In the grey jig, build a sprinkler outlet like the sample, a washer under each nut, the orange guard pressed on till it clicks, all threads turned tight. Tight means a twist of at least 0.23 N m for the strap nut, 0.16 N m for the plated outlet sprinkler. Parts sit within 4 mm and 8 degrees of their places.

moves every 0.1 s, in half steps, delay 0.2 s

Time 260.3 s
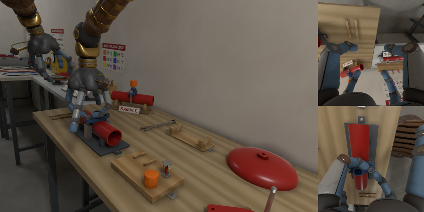C517 R445565413500600500400500497022t500479663i644500659m501520662r356500659e501432353 L383538480518591538402519501110t500565679i564500679m500435679r435500678e414463360

R498500497500500500500t500504500m500496500
Rt500505500m500495500
R498500497t500505500m500495500
Rt500501500m500498499
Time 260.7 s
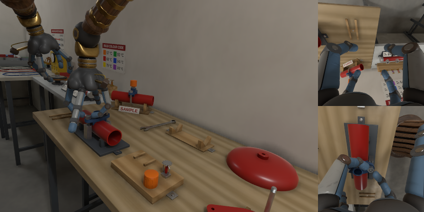C517 R445565413500600500400500497019t500481663i646500658m500519663r355500658e501432353 L383538480518591538402519501110t500565679i564500679m500435679r435500678e414463360

Rt500503498i498500501m500495496r502500502
R498498497500508500500i496500503r506500505
R499498498500544500500i495500504m500495497
R497500500500584500500t500504498i493500506m500494497r506500505e499538468
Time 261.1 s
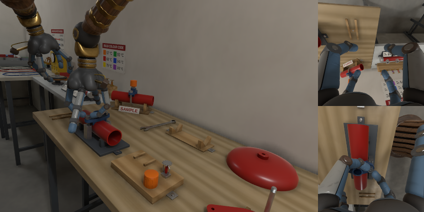C517 R444565413500600500400500498013t500484663i644500659m500516662r355500659e501432353 L383538480518591538402519501110t500565679i564500679m500435679r435500678e414463360

R497500500500600500500t500504497i492500506m500494496r507500505
R497500500502602499500t500505497i492500506m499493496r507500505
R497500500500604497500t500506496i493500505m498492495r507500505e490552460
R500500500499606498500i492500505m498491495r508500505
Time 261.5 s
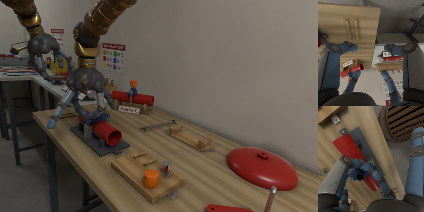C517 R444565413500600499418500557013t500484663i636500666m501516662r364500666e501439346 L383538480518591538402519501110t500565679i564500679m500435679r435500678e414463360

R500500500500608500500t500507495m498491494r507500504e483554458
R500500500502604499500t500507494i494500504m498490493r506500504
R500500500502568499500t500508494i493500504m498489493r507500504
R499500498502526499500
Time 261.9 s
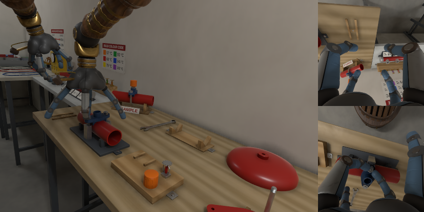C517 R444565413500600499487501599013t500484663i628500671m501516663r373500671e498451336 L383538480518591538402519501110t500565679i564500679m500435679r435500678e414463360

hold
Rt500508493i496500502m497489493r504500502
Rt500507494i496500502m497490494r504500502
Rt500503498i499500500m499496498r501500500
R499500498500498500500t500499500i502500499m500501500r498500499
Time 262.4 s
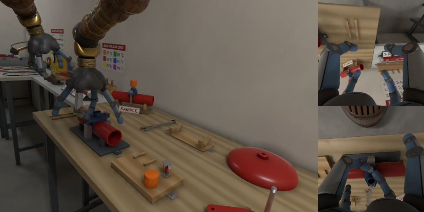C517 R444565414500600500508500600012t500484663i621500675m502516662r379500675e496456332 L383538480518591538402519501110t500565679i564500679m500435679r435500678e414463360

R499500498500464500500e508476524
R500500497500418500500t500498500m500502500
R500498497500396500500t500497500m500503500
R498498497498394501500t500496500m500504500e515444549
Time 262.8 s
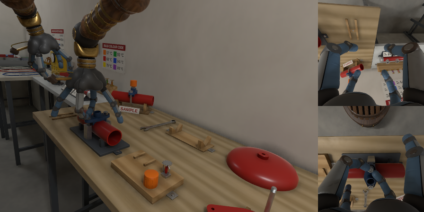C517 R444565413500600500496500600014t500483663i621500675m501517663r379500675e497454334 L383538480518591538402519501110t500565679i564500679m500435679r435500678e414463360

R499498498498396501500i508500495r492500495
R500498500500396500500i516500490m499502501r484500490e506448548
R499498498500396500500i516500489m499501500r484500489
R500496497500400500500i514500490r486500490
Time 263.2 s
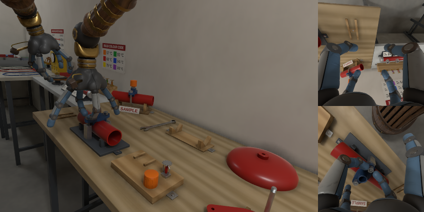C517 R444566413500600500425500566021t500479663i623500674m501520662r377500674e500442344 L384538480518591538402519501110t500565679i564500679m500435679r435500678e414463360

R500498497498430501500i510500492r490500492e497466532
R499498498498468501500r493500495
R499498498500490500500i504500497r496500497
hold
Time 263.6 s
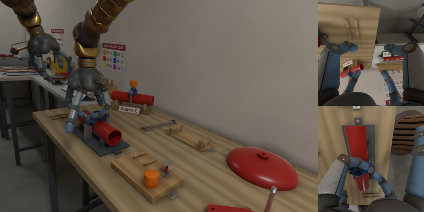C517 R445565413500600500400500501023t500479663i642500661m501521663r358500661e501432352 L383538480518591538402519501110t500565679i564500679m500435679r435500678e414463360

hold
Rt500502499m499499500
R498500497t500506499m499495500
hold
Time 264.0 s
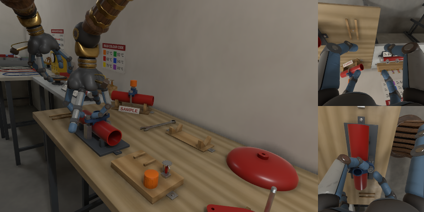C517 R445565413500600500400500496023t500479663i646500658m500521663r354500658e501431353 L383538480518591538402519501110t500565679i564500679m500435679r435500678e414463360

Rt500505500m500495500
Rt500501500m500499500
R497498500500508500500t500502498i499500501m500496497r501500501
R496498498500544500500i496500503r504500503
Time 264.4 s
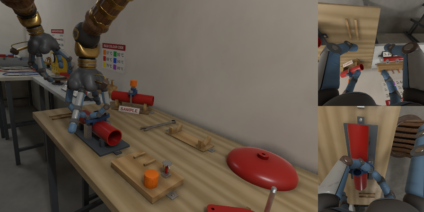C517 R445566413500600500400500497012t500485663i646500658m500516663r354500658e501431353 L383538480518591538402519501110t500565679i564500679m500435679r435500678e414463360

R496500498500584500500t500503498i495500504m500495497r505500504e500540467
R497500500502600499500t500504498i495500504r504500504
R497500500500602497500i492500506m500495497r508500506
R497500500500604500500t500505497i492500506m500494496r508500506e489552458
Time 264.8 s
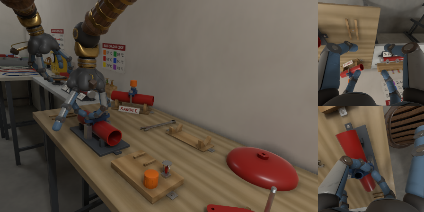C517 R444565413500600500408500540011t500485662i641500661m500515662r359500662e501436349 L383538480518591538402519501110t500565679i564500679m500435679r435500678e414463360

R498500501500606500500i492500506m501493496r507500505
R498500501502608499500t500505496i492500505m501492495r507500505e482556456
R500502500502604499500t500506496i493500504r507500504
R500502500500568500500t500507495i494500504m501491494r506500504
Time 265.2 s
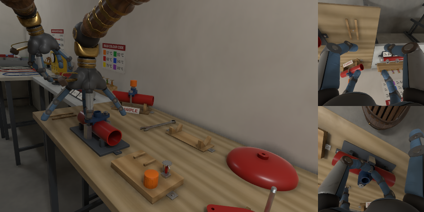C517 R444565413500600499466501594010t500485663i632500668m500515662r367500668e499448339 L383538480518591538402519501110t500565679i564500679m500435679r435500678e414463360

R499500498499526498500i493500504m500490494r506500503
Rt500508494i493500504m500489493r507500504
hold
Rt500507495i497500501m500491494r505500502
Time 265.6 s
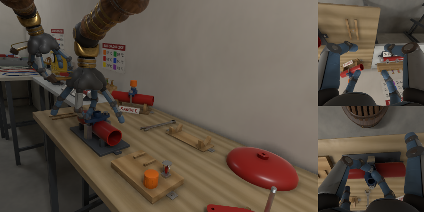C517 R444565414500600499508501600010t500485663i624500673m500515662r375500673e495456332 L383538480518591538402519501110t500565679i564500679m500435679r435500678e414463360

Rt500503498i501500500m500496498r500500499
Rt500499500i503500499m500501500r496500498
R500502497500462500500e512476519
R500502497500416500500t500498500m500502500
R499498498500396500500t500497500m500503500e519444545
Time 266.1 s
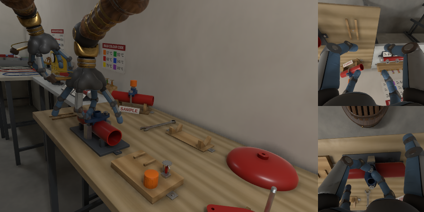C517 R444565414500600499508501600011t500485663i622500675m500515662r379500674e495456332 L383538480518591538402519501110t500565679i564500679m500435679r435500678e414463360

R498498497501394502500t500495500m500504500
R500498497498396501500e512444546
R500498497498396501500t500497500i510500493r491500494
R499498498500396500500i516500489m501501501r485500490e504448548
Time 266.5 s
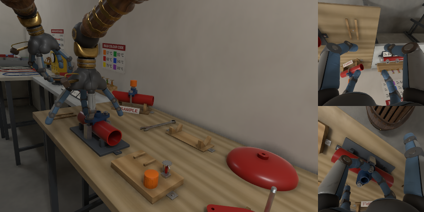C517 R444566413500600500439500580018t500482663i623500674m499519662r375500673e500445341 L384538480518591538402519501110t500565679i564500679m500435679r435500678e414463360

R499498498500400500500i517500488r484500489
R500496500498428501500i513500490r488500491
R499498498498468501500i508500494r493500494
R499500498500492500500r496500496
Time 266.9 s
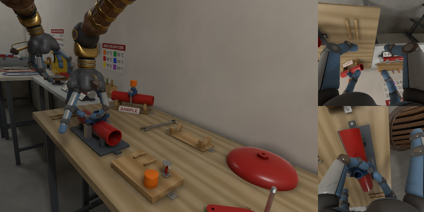C517 R444566413501600500401501512023t500479663i637500665m500521663r362500664e501434351 L383538480518591538402519501110t500565679i564500679m500435679r435500678e414463360

Ri502500498
Ri501500499r498500499
R498498497
Rt500501500m500499500
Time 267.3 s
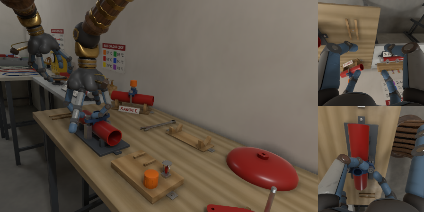C517 R445566413500600500400500496023t500479663i645500658m500521663r355500658e500432353 L383538480518591538402519501110t500565679i564500679m500435679r435500678e414463360

Rt500505500m500495500
R500498497500498500500
Rt500505500m500495500
R499498498500502500500t500501499m500498498
Rt500503498i496500503m500495497r503500503
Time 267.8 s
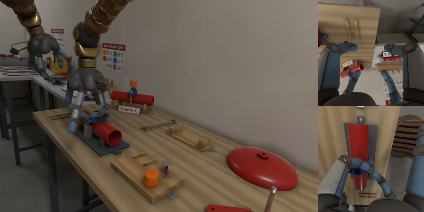C517 R445565413500600500400500496016t500483663i646500658m500518663r354500658e501432353 L383538480518591538402519501110t500565679i564500679m500435679r435500678e414463360

Ri493500506m500495496r505500505
R499500498500532500500t500503498i492500506m500494496r507500506e498510494
R497500500500574500500i492500506m500494497r508500507
R497500500502596499500i492500506m499494496r507500505
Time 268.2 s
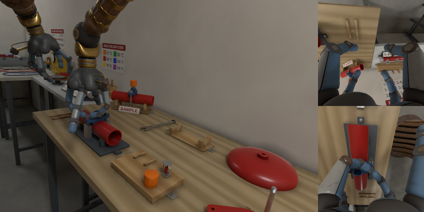C517 R445565413500600500400500497013t500484662i642500660m500517663r356500660e501432352 L383538480518591538402519501110t500565679i564500679m500435679r435500678e414463360

R499500498502602499500t500504497i492500505m498493495r506500504e496552458
R500500500500604500500t500506496i492500505m498491494r506500504
R498500501500606500500i492500505m498490494r508500505e486554458
R498500501500608497500t500507495i492500505m498489493
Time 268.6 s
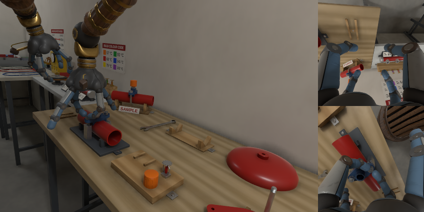C517 R444565413500600500420500560013t500484663i632500668m501517663r367500668e501441345 L383538480518591538402519501110t500565679i564500679m500435679r435500678e414463360

R500500500500608497500i491500505r505500503e479556459
R500500500502582499500t500508494i492500504r505500502
R500500500500536500500i494500503r504500502
R500500497500508500500i496500502r504500502
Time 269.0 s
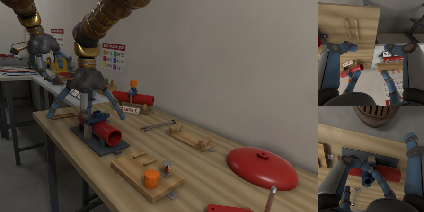C517 R444565414500600499491501600013t500484663i622500674m502516662r374500673e497453335 L383538480518591538402519501110t500565679i564500679m500435679r435500678e414463360

Rr505500502
hold
R499498498500500500500m497489493r504500502
hold
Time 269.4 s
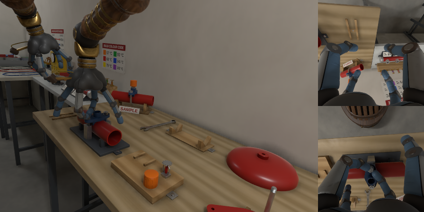C517 R444565414500600500508500600013t500484663i616500677m502516662r380500675e496456332 L383538480518591538402519501110t500565679i564500679m500435679r435500678e414463360

hold
hold
R499498498500500500500
hold
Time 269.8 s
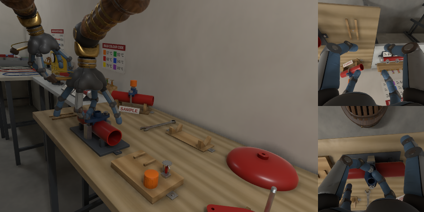C517 R444565414500600500509500600013t500484663i616500677m501516662r384500677e496456332 L383538480518591538402519501110t500565679i564500679m500435679r435500678e414463360

hold
hold
R499500498t500506495m498492495
R500502497499492498500t500502499m499498499
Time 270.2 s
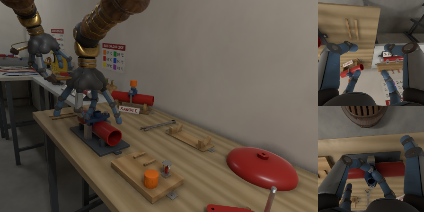C517 R444565414500600500509500600013t500484663i616500677m501516663r384500677e496456332 L383538480518591538402519501110t500565679i564500679m500435679r435500678e414463360

R500502497499452498500t500499500m500501500
R500500497500412500500t500498500m500502500e519454538
R500500497500396500500t500497500m501502500
R499498498500394500500t500497500m501503500e515444546
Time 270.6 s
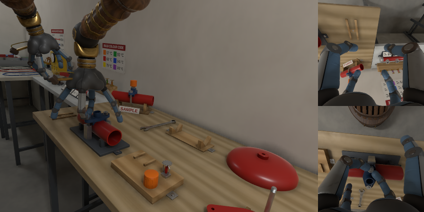C517 R444565413500600499483501599014t500484663i616500677m500517663r384500677e497454334 L383538480518591538402519501110t500565679i564500679m500435679r435500678e414463360

R499498498498394501500t500496500i504500498m500504500r496500498
R500498497498394501500m500503500e508446547
R498498497498396501500t500499500i516500491r484500491
R499496498498404501500i517500490m499500500r483500490e499454541
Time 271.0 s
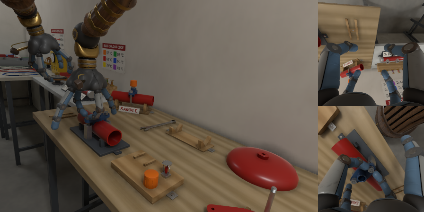C517 R445566413501600500416501554022t500479663i618500676m501520662r382500676e500442344 L384538480518591538402519501110t500565679i564500679m500435679r435500678e414463360

R502498499500438500500i516500490m499500500r484500489
R502498499500474500500i514500490r486500489
R498498497i511500492r489500492
Ri507500494
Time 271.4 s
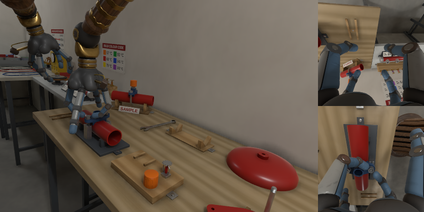C517 R445566413501600500400501498023t500479663i636500665m500521663r364500665e501432353 L383538480518591538402519501110t500565679i564500679m500435679r435500678e414463360

Rr497500497
Ri503500497r499500499
Rt500503500i503500497m500498500
R496500498t500505500m500495500
R496500498500498500500t500505500
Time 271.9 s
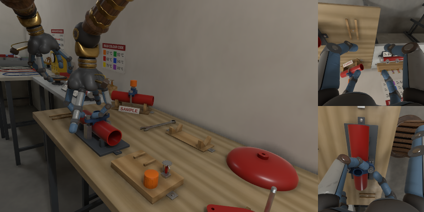C517 R445565413500600499400500497023t500479663i643500661m500521663r355500658e501432353 L383538480518591538402519501110t500565679i564500679m500435679r435500678e414463360

R498498497t500505500m500495500
Rt500502499m500498499
R499498498500502500500t500503497i502500498m500495496r503500503
R499500498500506500500i499500500r507500506
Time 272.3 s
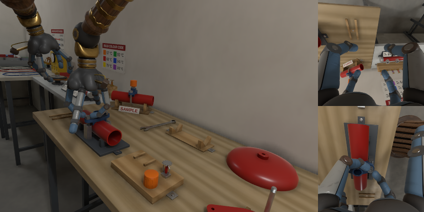C517 R444566413500600499400500496013t500484663i642500661m500517663r354500658e500432353 L383538480518591538402519501110t500565679i564500679m500435679r435500678e414463360

R497500500500540500500t500503498i499500501m500495497r507500506
R496498498502580499500t500504498i499500501r505500504e501536469
R499498498502600499500i499500500m499494496r506500504
R497500500500602500500t500504497i498500502m499493495r506500505e494550459
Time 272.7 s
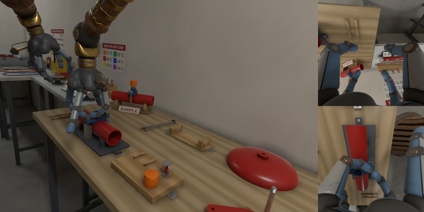C517 R444566413500600499401500510011t500485662i638500664m501516662r360500662e501434351 L383538480518591538402519501110t500565679i564500679m500435679r435500678e414463360

R497500500500604500500t500505497i497500502m499492495r508500505
R498500501502606499500t500505496i493500505m499491494r507500504e486552458
R498500501502606499500
R500502500500606497500t500507495i493500505m499490493r507500504e477554460
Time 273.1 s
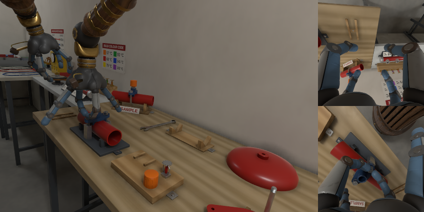C517 R444565413500600499437500578010t500486663i637500665m501516662r366500668e500445341 L383538480518591538402519501110t500565679i564500679m500435679r435500678e414463360

R500502500499574498500i494500504m499489493r508500505
R500500500500528500500i495500503r509500505
hold
R500502497t500508494i497500501r505500502
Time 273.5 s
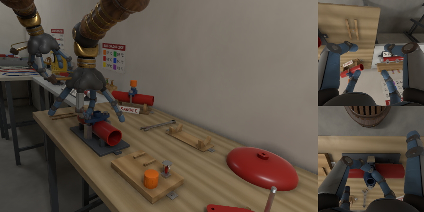C517 R444565414500600499505501600010t500485663i628500671m501515662r376500673e496455333 L383538480518591538402519501110t500565679i564500679m500435679r435500678e414463360

R499498498500500500500i497500501r504500502
Ri496500502
Ri495500503
hold
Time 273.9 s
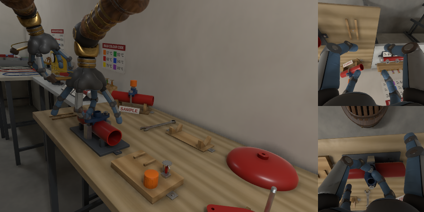C517 R444565414500600499509501600010t500485663i623500674m501515662r383500676e496456333 L383538480518591538402519501110t500565679i564500679m500435679r435500678e414463360

hold
R499498498500500500500
hold
hold
hold
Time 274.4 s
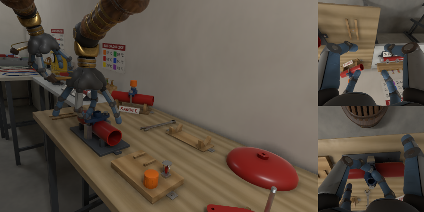C517 R444565414500600499508501600010t500485663i619500676m501515662r384500677e496456333 L383538480518591538402519501110t500565679i564500679m500435679r435500678e414463360

R499500498t500505496m499494496
R500502497502492499500t500501499m500499499
R500502497502454499500t500499500m500501500
R500502497500412500500t500498500m500502500e517454539
R500500497500394500500t500497500m500502500
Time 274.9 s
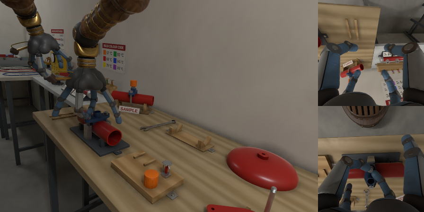C517 R444565414500600500501500600011t500485663i618500677m501515662r384500677e496456333 L383538480518591538402519501110t500565679i564500679m500435679r435500678e414463360

R500500497500394500500t500497500m500503500e515444549
R498498497498396501500t500495500i509500495m500505500r490500495
R499496498498396501500i515500491m500505501r483500491
R500498497500396500500t500498500i520500487m500502501r481500489e502450546
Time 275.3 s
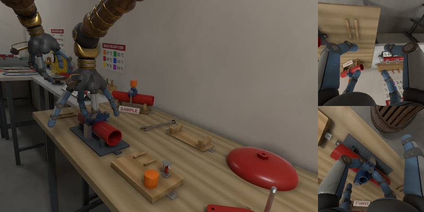C517 R444566413500600500429500570017t500482663i619500676m500519662r384500677e500444342 L384538480518591538402519501110t500565679i564500679m500435679r435500678e414463360

R500498497500402500500i517500487r484500489
R499498498500436500500i512500490r488500491
R499498498500476500500i507500494r491500492
R499498498498494501500r494500495
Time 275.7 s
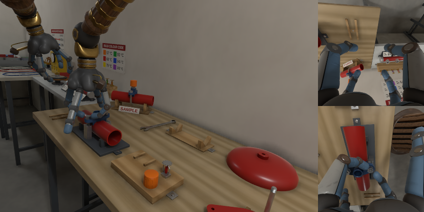C517 R444566413500600500400500502023t500479663i640500663m500522663r362500664e501433351 L383538480518591538402519501110t500565679i564500679m500435679r435500678e414463360

Ri502500498r497500497
Rr495500496
Rr497500497
Rt500502500m500498500r498500498
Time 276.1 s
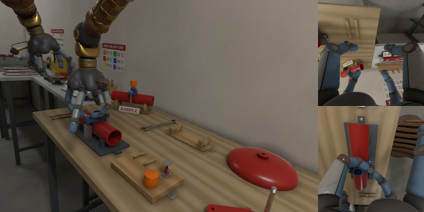C517 R445565413500600500400500496023t500479663i645500658m500521663r356500660e501432353 L383538480518591538402519501110t500565679i564500679m500435679r435500678e414463360

Rt500505500i501500500m500495500
Rt500505500
Rt500505500m500495500
Rt500501499i499500501m500498499
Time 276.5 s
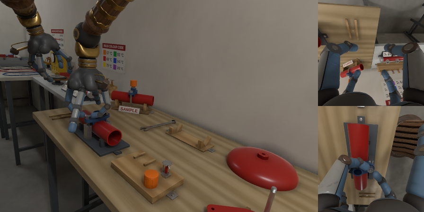C517 R444566413500600499400500497017t500482663i647500657m500519663r354500658e501432352 L383538480518591538402519501110t500565679i564500679m500435679r435500678e414463360

Rt500503497i497500502m500495496r504500503
R499500498502506499500i495500504r507500506
R497500500502540499500t500504498i494500505m500494497r508500506e499516488
R497500500500580500500i492500506m499494497r508500506
R497500500500600500500i492500506m498493496r508500506
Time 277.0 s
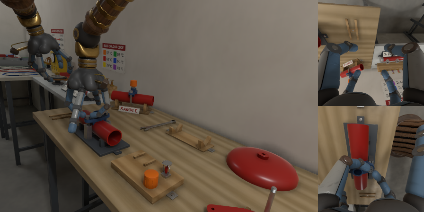C517 R444566413500600500400500499013t500484662i643500660m501517663r358500660e501432352 L383538480518591538402519501110t500565679i564500679m500435679r435500678e414463360

R499500498499602498500t500505496i492500506m498492494r508500505e494550462
R500500500499604498500t500506496i492500505m498491494r508500505
R498500501502606499500i492500505m498490493r508500505e487552460
R498500501502606499500t500507495i492500505r508500505
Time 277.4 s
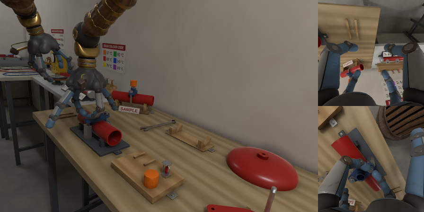C517 R444565413500600499423500563013t500484663i634500667m501516663r367500668e500442344 L383538480518591538402519501110t500565679i564500679m500435679r435500678e414463360

R500500500502606499500i492500505m497489492r508500504e479554459
R500500500502574499500t500508494i492500504r507500504
R500500500500530500500r506500503
Ri495500502
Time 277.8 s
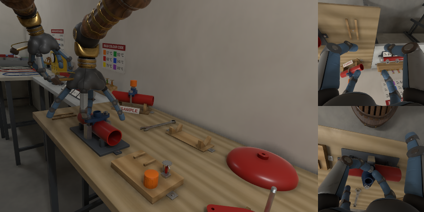C517 R444565414500600500494500600012t500484663i624500673m502516662r377500674e497454334 L383538480518591538402519501110t500565679i564500679m500435679r435500678e414463360

Rt500507494i496500502m497490493r503500501
Rm497490494
Rt500503498i500499500m499496498r499500500
Rt500499500i502500499m500501500
R499500498500468500500
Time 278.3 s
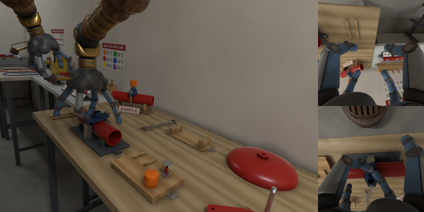C517 R444565414500600500508500600012t500484663i616500677m502516662r384500677e496456333 L383538480518591538402519501110t500565679i564500679m500435679r435500678e414463360

R499500498500422500500t500498500m500502500e515458536
R500500497500398500500t500497500m500503500
R498500497500394500500t500496500m500504500e516444548
R498498497500394500500i509500496r492500496
